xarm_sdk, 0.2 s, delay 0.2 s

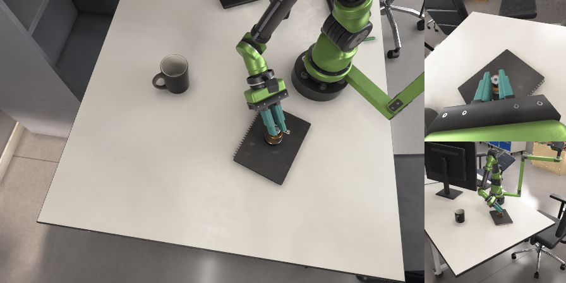R 258 73 78, 12 77 -63, 99 -16 0, 18. Camera 590 237 777, -23 -31 -92, -81 59 0
arm.set_servo_cartesian([257.8, 73.3, 78.3, -179.8, -50.9, 80.7])
arm.set_gripper_position(165)

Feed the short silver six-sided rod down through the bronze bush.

arm.set_servo_cartesian([258.0, 73.3, 76.0, -179.8, -50.9, 80.7])
arm.set_gripper_position(355)
